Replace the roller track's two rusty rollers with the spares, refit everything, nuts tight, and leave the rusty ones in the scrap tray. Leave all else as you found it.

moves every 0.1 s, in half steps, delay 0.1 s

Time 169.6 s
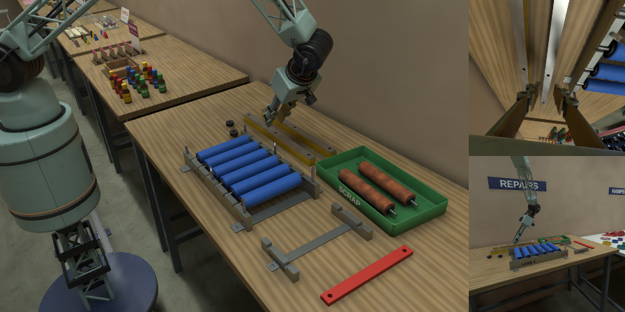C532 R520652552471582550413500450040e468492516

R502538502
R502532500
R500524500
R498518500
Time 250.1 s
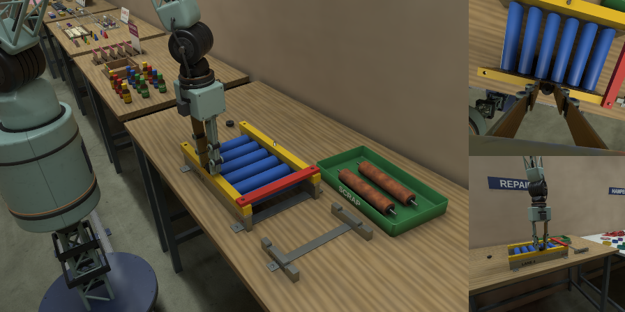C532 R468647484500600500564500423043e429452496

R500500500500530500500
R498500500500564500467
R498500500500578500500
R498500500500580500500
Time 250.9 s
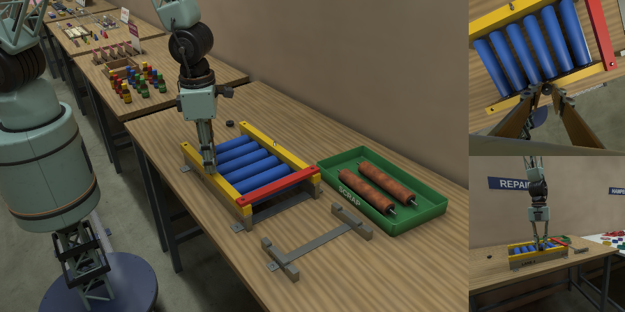C532 R468647483500600500492500400028e429452496

R498500502500580502500
R498500502500580502500
R500500502500580502500
R500500502500580502500
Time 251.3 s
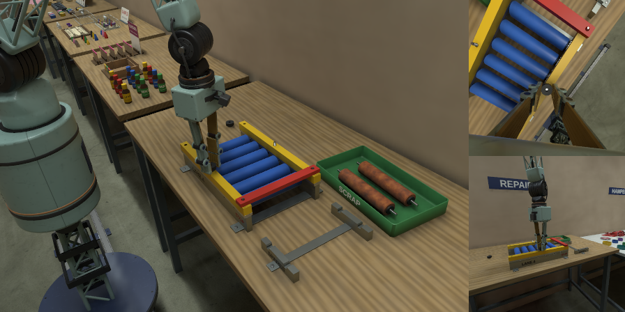C532 R468647483500600500436500423028e429452496

R500500502500580500500
R500500502500580502500
R500500502500574502500
R500500502500564500500
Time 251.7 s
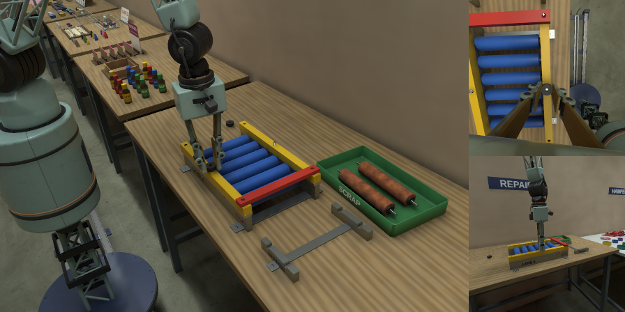C532 R468647483500600500404500473028e429452496

R500500502500556500500
R500500502500554500500
R502500502502556500500
R502500502502558500500
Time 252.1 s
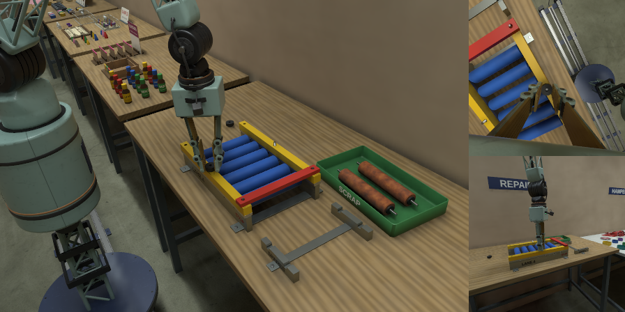C532 R468647483500600500401500517028e429452496

R502500502500560500500
R502500502500560500500
R502500502500560500500
R500500500502560498500
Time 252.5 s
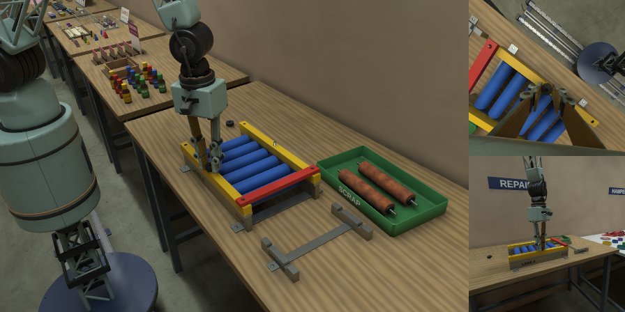C532 R468647484500600499416500555030e429452496

R500500500500560498500
R498500500500560500500
R500500500500544500500
hold
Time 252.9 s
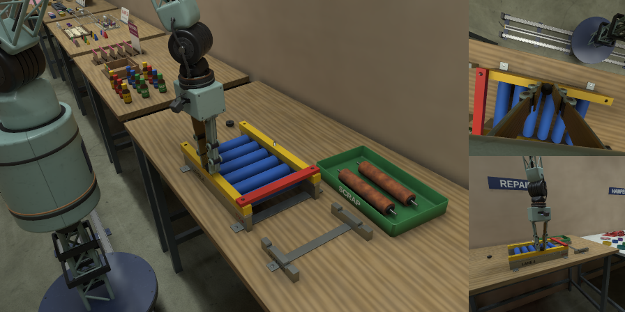C532 R468647484500600500451500587030e429452496

R500500500500504500500
hold
hold
R500500500500508498500
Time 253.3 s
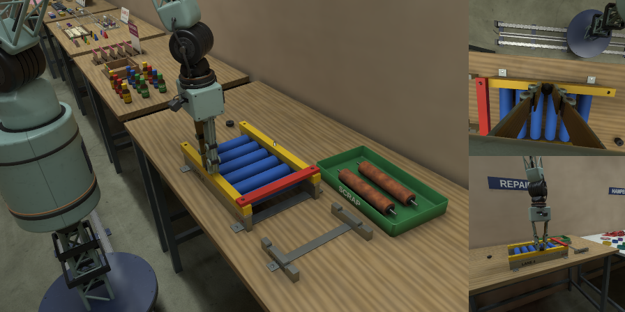C532 R468647484499600500455500589030e429452496

R500500500500520498500
R500500500500530500500
R500500500500532502500
R500500500500524500500
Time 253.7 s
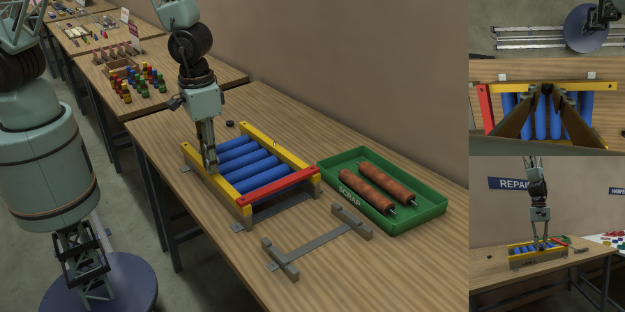C532 R468647484500600500467500594029e429452496

R500500500500516500500
hold
hold
R500500500500506500514
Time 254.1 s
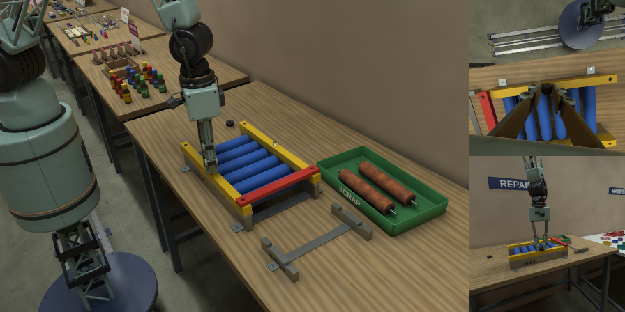C532 R468647484500600500476500597029e429452496

hold
hold
hold
hold
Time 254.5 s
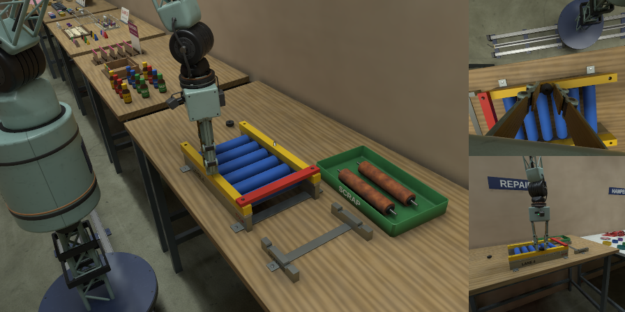C532 R468647483500600500478500597043e429452496

hold
hold
hold
R500478500
R501458504500494500505
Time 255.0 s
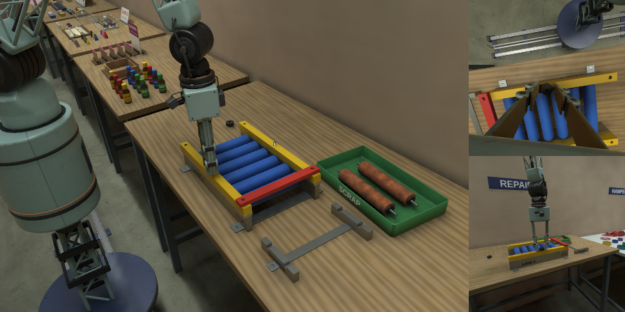C532 R468647484499600500478500598043e429452496

R500460520500468500500
R504478537500442500500
R506490560500428500500
R505492574502426500500
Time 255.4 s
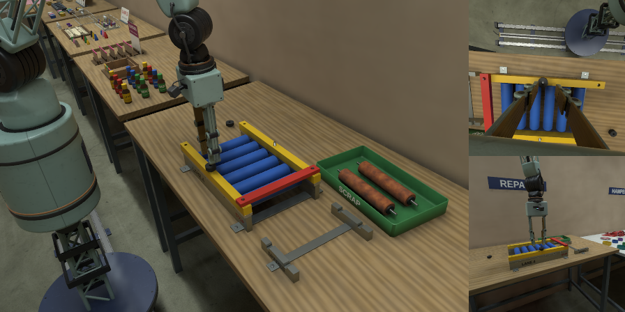C532 R469640489500600500450500587048e424447501

R508498581502428500500
R508500581502428500500
R506502582502428500500
R506504582502428500500
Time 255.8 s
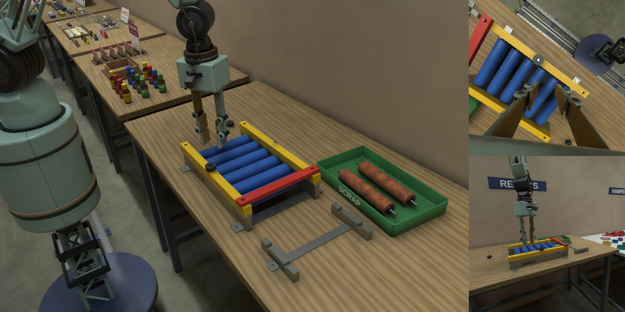C532 R471639507500600499412501547048e425446512

R508506583502428500500
R508506583504428501500
R508508583504428501500
R508510581504428501500
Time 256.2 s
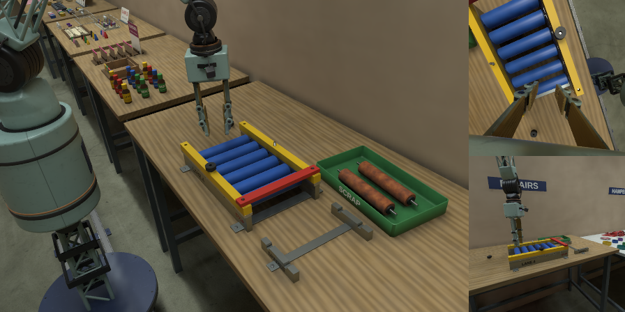C532 R472640525500600499400500493048e427446525

R508510581504428501500
R506510580504430501500
R506512580504430501500
R508514581504428499500
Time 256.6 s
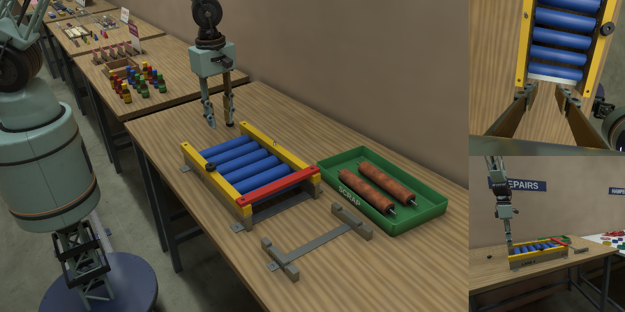C532 R474642542499600499419499442048e429448537

R508514581504428499500
R506514580502428500500
R508518581502428500500
R508520581504428501500
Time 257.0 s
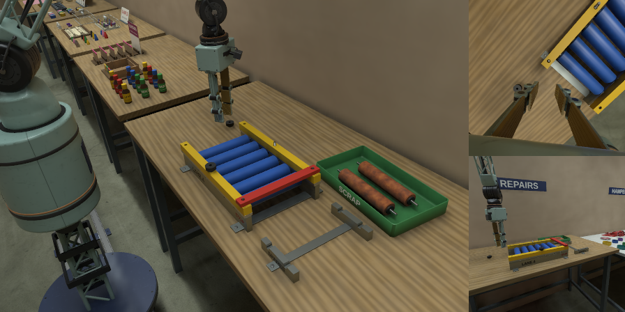C532 R476646560500600498462498408048e432452549

R507522578504428501500
R507524576504428499500
R508528572504428499500
R505530562504430501500
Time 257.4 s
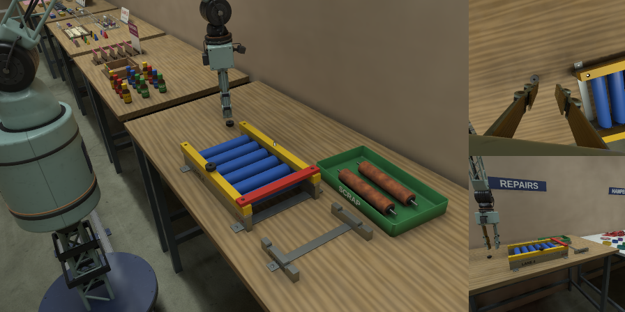C532 R478651577500600499517499401048e434457562

R504530545504430501500
R503526527502434498500
R500520514502458498500
R501514506
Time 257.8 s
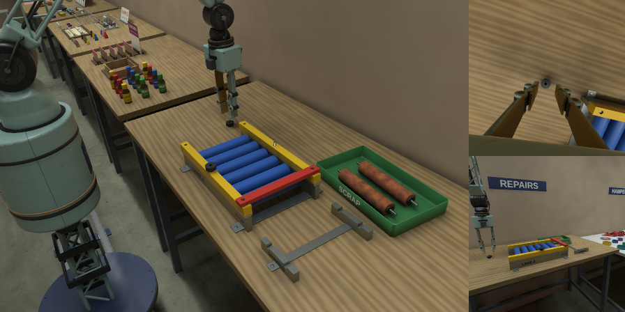C532 R479657586500600499562499422048e438462570

R502506500
R500502500
hold
hold
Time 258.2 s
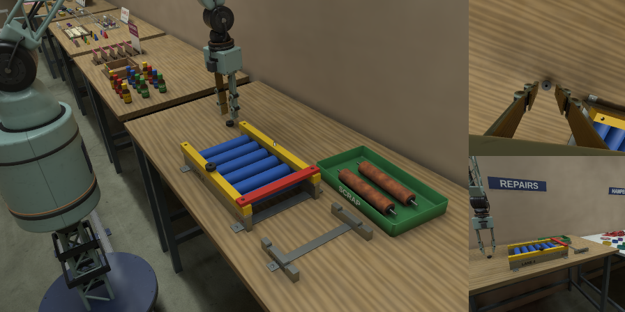C532 R479658586500600500564500423048e439464571

R498516500
R498532500
R500538500
R500532500
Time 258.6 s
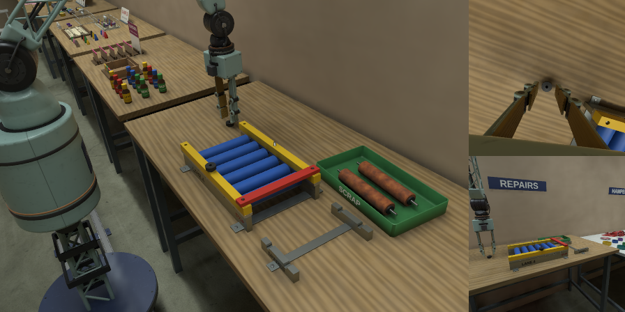C532 R479663586500600500564500423048e441466572

R498524500
R500518500
hold
hold
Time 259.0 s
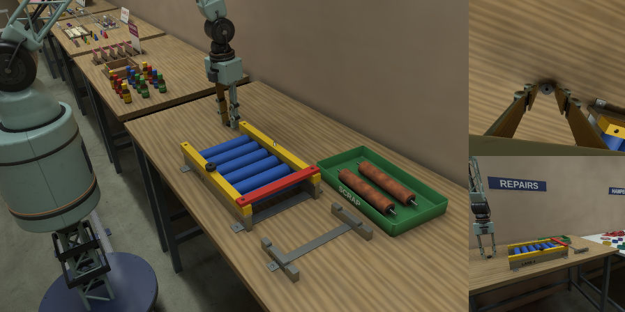C532 R478668586500600500564500423048e445471573

R500500500
R500500500500500500460
R500500500500500500460
R500500500500500500460
R500500500500500500460
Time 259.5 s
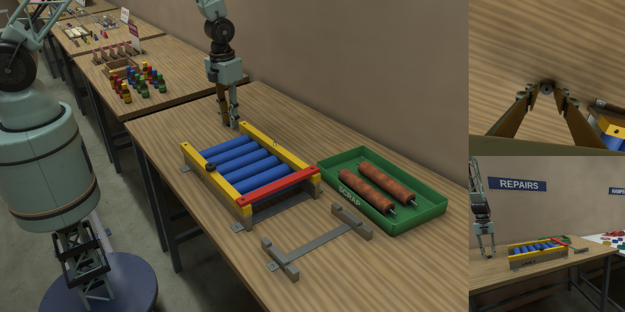C532 R479668586500600500564500423035e445471573

R500500500500500500469
hold
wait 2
R500492500
R500480498500496500500
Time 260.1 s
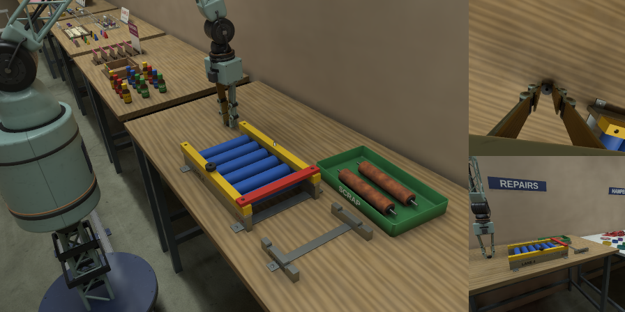C532 R479667586500600500564500423030e444470573

R504454489500474500500
R512434476500450500500
R522428455500440502500
R533436439500440502500
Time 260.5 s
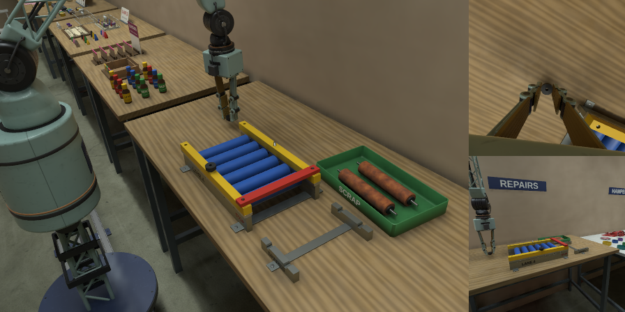C532 R480658584501600500578499437030e439464569

R539448426500440502500
R541456418500440500500
R543466414498440500500
R544472412496440499500
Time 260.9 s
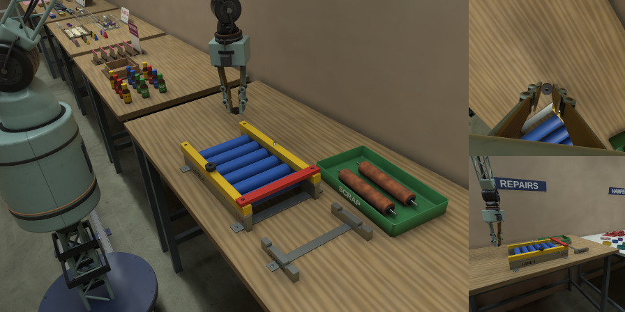C532 R487646568499600502598501479030e436456554

R546476413496440497500
R544480412496440497500
R546486411496440497500
R546490411496440497500
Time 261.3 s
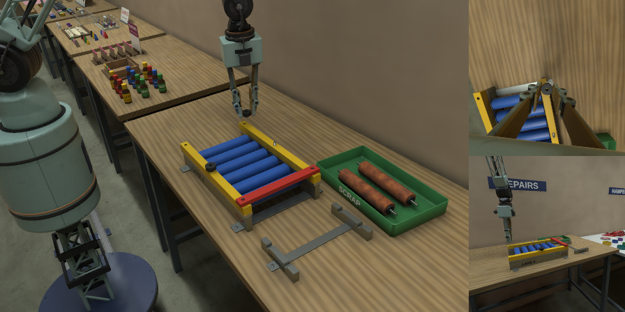C532 R498640547499600501595500530030e437455538

R546492409498440500500
R546494409498440498500
R546500411496440497500
R543504414496440497500
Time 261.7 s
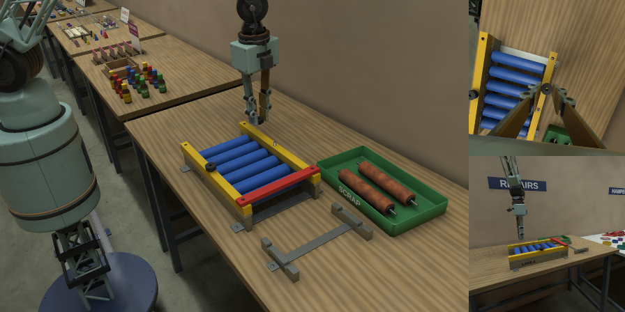C532 R508638527499600502572499570030e441458525

R537510427496440497500
R530514444496442497500
R518516467496466497500
R509514483496488497500
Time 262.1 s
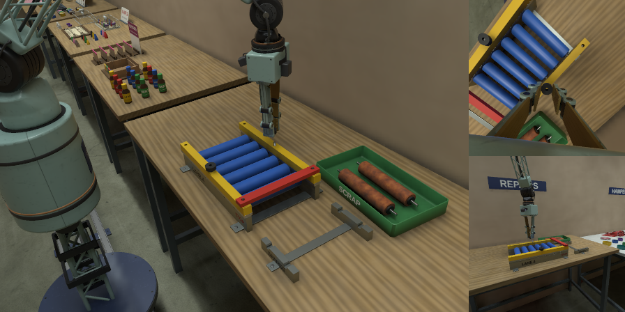C532 R515640513499600501539499592030e444461518

R503508494
R500502500
hold
hold
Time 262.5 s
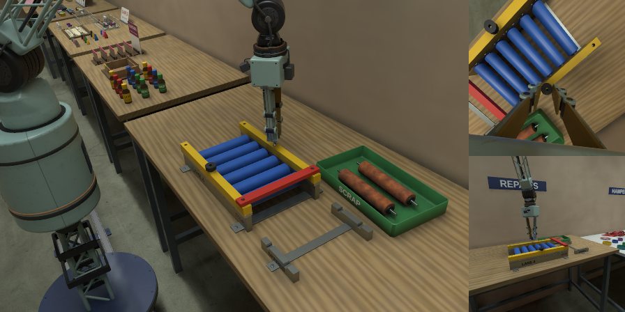C532 R516642511500600500534500594030e445463517

R500502500
R500508502
R500520502
R500526500
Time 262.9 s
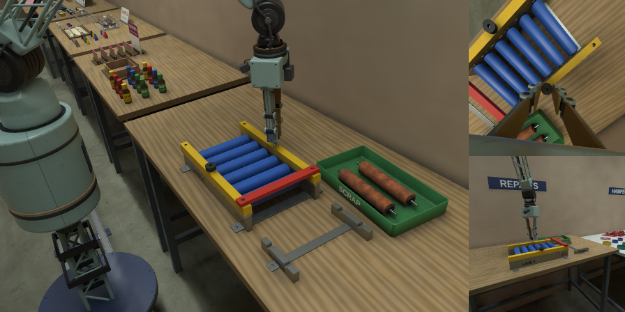C532 R516643511500600500534500594030e446463518

R500520500
hold
R500502500
hold
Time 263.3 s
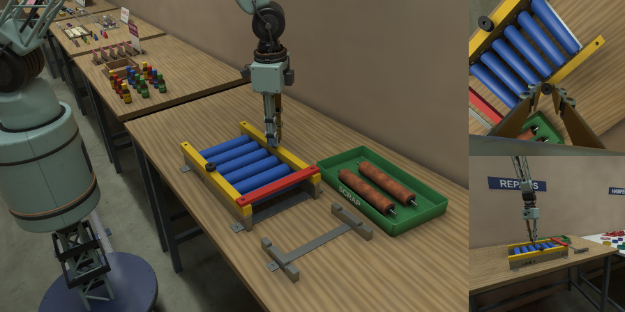C532 R516646511500600500534500594030e448465517

R500502500502506500500
R500502500500534500500
R500502500500564500500
R500502500500578500500
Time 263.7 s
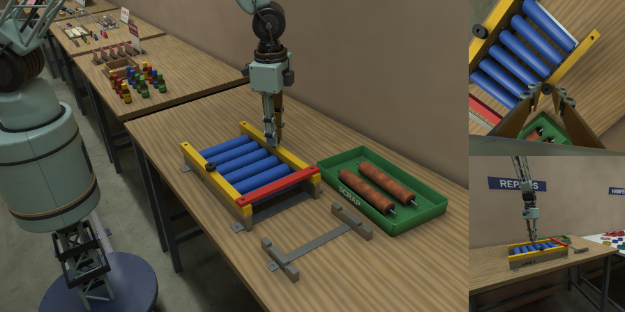C532 R516646511500600500550500586030e448465517

R500502500500580500500
R500502500500580500500
R500502500500580500500
R500502500500580500500
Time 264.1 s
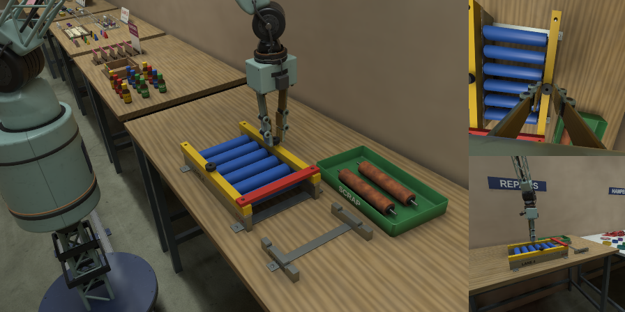C532 R516646511500600500594500535030e448465517

R500502500500580500500
R500502500500580500500
R500502500500580500500
R500502500500580500500
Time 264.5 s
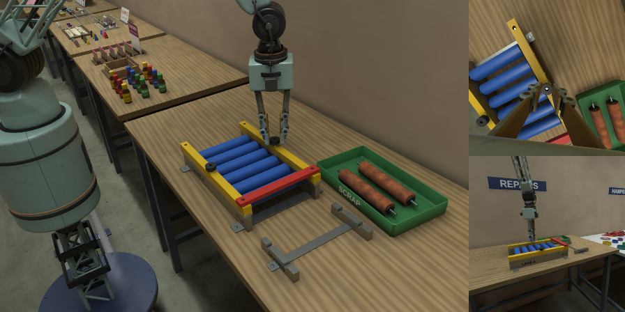C532 R516646511500600500598500482030e448465517

R500502500500580500500
R500502500500578500500
R500502500500580500500
R500502500500580500500
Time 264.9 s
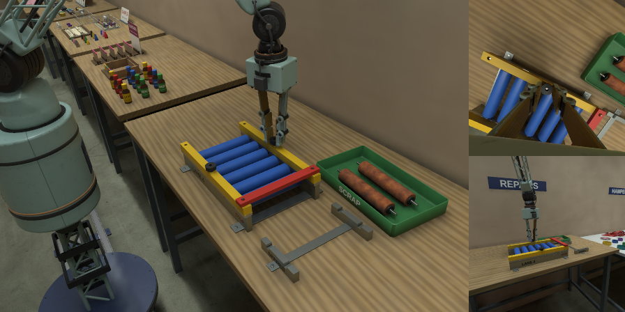C532 R516646511500600500565500424030e448465517

R500502500500578498500
R500502500500578500500
R500502500500580500500
R500502500500580500500
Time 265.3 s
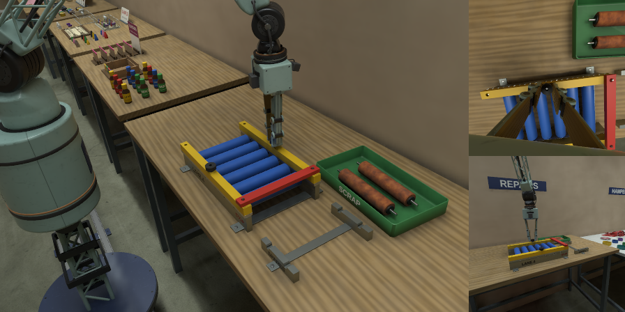C532 R516646511500600500517500401030e448465517

R500502500500578500500
R500502500500578500500
R500502500500580500500
R500502500500580500500
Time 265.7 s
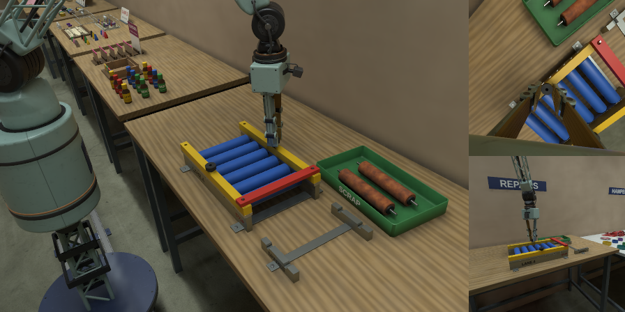C532 R516646511500600500458500409030e448465517

R500502500500580500500
R500502500500578500500
R500502500502578500500
R500502500502580500500
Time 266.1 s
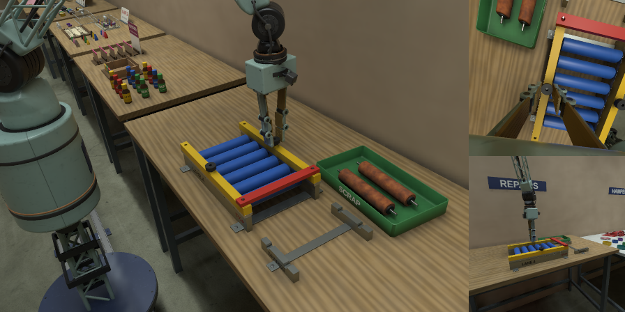C532 R516646511500600500410500456030e448465517

R500502500500580500500
R500502500500580500500
R500502500500578500500
R500502500500578500500
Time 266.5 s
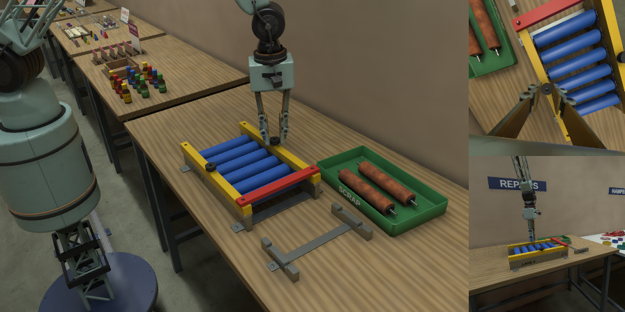C532 R516646511500600500400500509030e448465517

R500502500500580500500
R500502500502580500500
R500502500500578500500
R500502500500578500500
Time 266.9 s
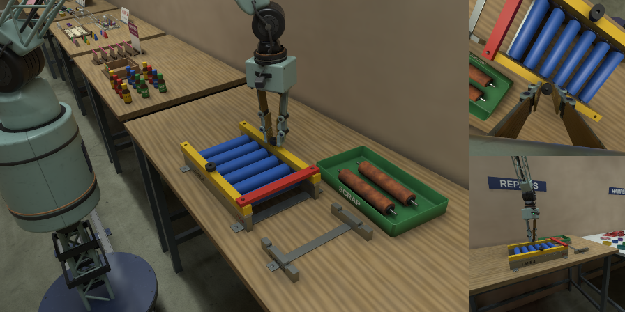C532 R516646511500600500423500564030e448465517

R500502500500580500500
R500502500500580500500
R500502500500568500500
R500502500500538500500
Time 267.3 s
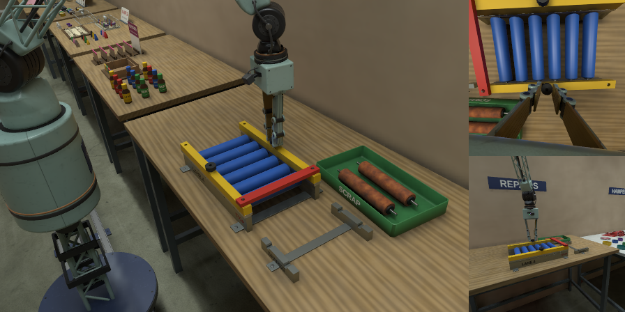C532 R516646511500600500473500596030e448465517

R500502500500512500500
hold
hold
R500502500500496500512
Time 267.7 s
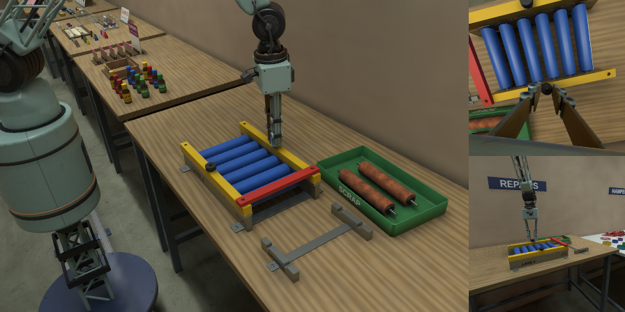C532 R516646511500600500484500599030e448465517

R500502500500490500500
R500502500500464500500
R500502500500434500500
R500500500500422500500
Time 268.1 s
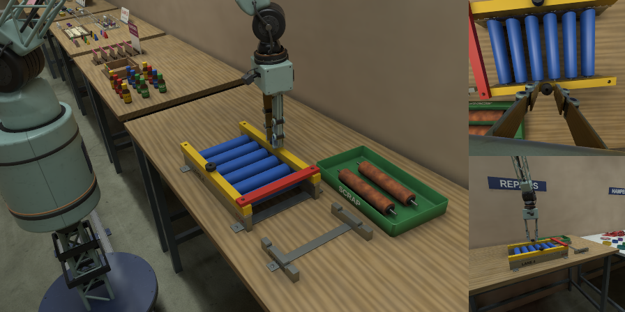C532 R516647511500600500465500594042e448465517

R500500500500420500500
R500500500500420500500
R500498500500420500500
R500498500500422500500
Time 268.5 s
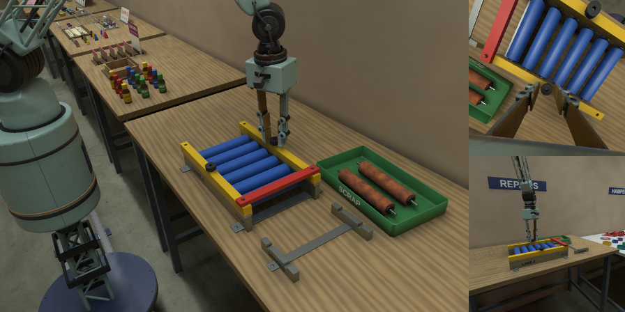C532 R516647511500600500417500556042e448465517

R500500500500422500500
R500500500500422500500
R500500500500422500500
R500500500500422500500
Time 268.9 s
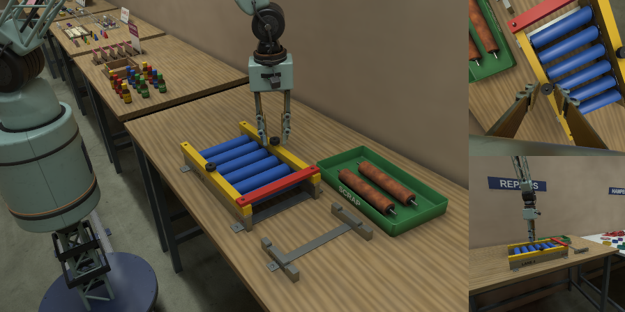C532 R516646511500600500400500500042e448465517

R500500500500420500500
R500500500500422500500
R500500500500422500500
R502500500500422500500
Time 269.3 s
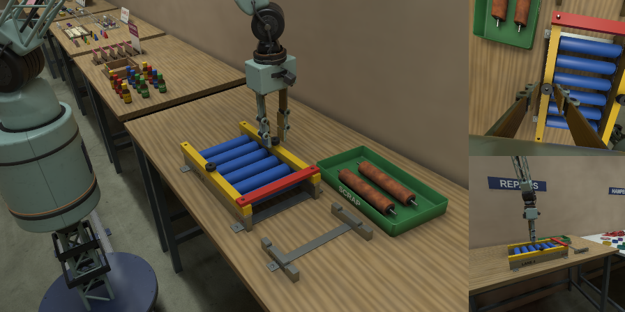C532 R516646511500600500418500443042e448465517

R500500500500422502500
R500500500500422502500
R500500500500422500500
R500500500500420500500
